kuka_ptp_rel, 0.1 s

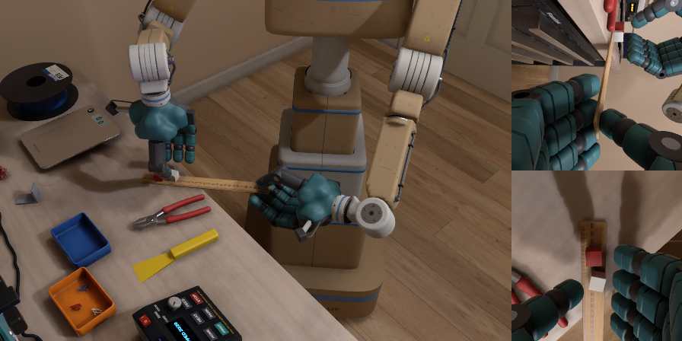R joints -3 33 118 -145 110 17, 347 -372 841, 0 0 -100, -100 5 0, 31, tips 0 -28 179, 43 28 183, 14 28 183, -14 28 183, -43 28 183. L joints 29 -9 34 69 -94 60, 361 -140 785, -43 -88 -19, -8 -17 98, 0, tips 0 15 179, 43 -7 183, 14 -7 183, -14 -7 183, -43 -7 183. Torso joints 575. Camera 1143 -78 1613, -71 -8 -70, -10 100 -1

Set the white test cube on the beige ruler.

R: PTP_REL {A1 -0.01, A2 -0.46, A3 0.23, A4 -0.57, A5 0.27, A6 2.79}
R: GRIP(68.0)
R: SET_thumb({thumb_x 0.0, thumb_y -5.9, thumb_z 0.7})
R: SET_index({index_x 0.0, index_y 6.0, index_z 0.3})
R: SET_middle({middle_x 0.0, middle_y 6.0, middle_z 0.3})
R: SET_ring({ring_x 0.0, ring_y 6.0, ring_z 0.3})
R: SET_little({little_x 0.0, little_y 6.0, little_z 0.3})
